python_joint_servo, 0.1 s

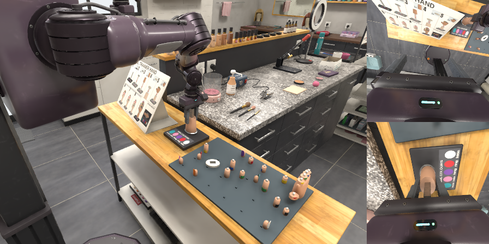R joints 89 -2 -126 53 -59 20 -112, 575 -25 932, 0 0 -100, -99 11 0, 40. L joints 154 40 -136 109 -79 43 143, 442 245 1278, 0 0 -100, 0 -100 0, 110. Torso joints 859. Base. Camera -84 -621 1437, 62 60 -51, 70 -71 1
right.servo_j([1.557, -0.041, -2.205, 0.927, -1.026, 0.351, -1.956])
right.gripper.move(0.040)
left.servo_j([2.693, 0.697, -2.375, 1.897, -1.379, 0.750, 2.501])
left.gripper.move(0.110)
torso.move(0.859)
base.move(0.000, 0.000, 0.000)

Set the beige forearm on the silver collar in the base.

right.servo_j([1.555, -0.044, -2.207, 0.922, -1.026, 0.352, -1.956])
right.gripper.move(0.056)
left.servo_j([2.691, 0.695, -2.376, 1.894, -1.379, 0.750, 2.500])
